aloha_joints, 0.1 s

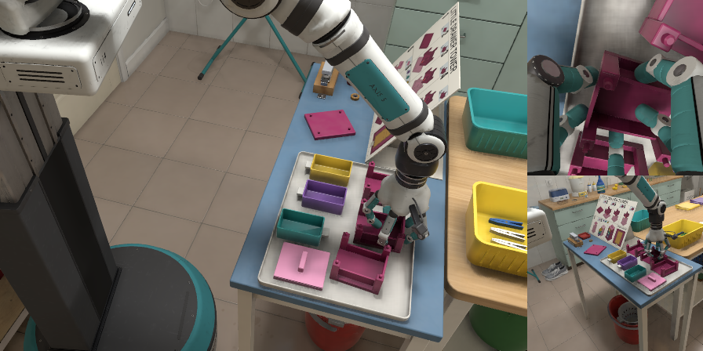R joints 6 83 52 0 45 -138, 727 -72 34, 0 0 -100, -67 74 0, 57, tips 0 -38 145, 40 -12 146, 18 24 143, -24 35 146, -35 -12 145. Torso joints 894. Base. Camera 464 -726 830, -2 70 -71, 100 6 3
[0.107, 1.449, 0.908, -0.005, 0.783, -2.410, 0.36, 0.000, -0.038, 0.145, 0.040, -0.012, 0.146, 0.018, 0.024, 0.143, -0.024, 0.035, 0.146, -0.035, -0.012, 0.145, 0.894, 0.000, 0.000, 0.000]

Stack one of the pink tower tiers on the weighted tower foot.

[0.107, 1.448, 0.909, -0.005, 0.783, -2.410, 0.26, 0.000, -0.033, 0.143, 0.024, -0.008, 0.141, 0.016, 0.023, 0.142, -0.015, 0.020, 0.141, -0.026, -0.009, 0.142, 0.894, 0.000, 0.000, 0.000]
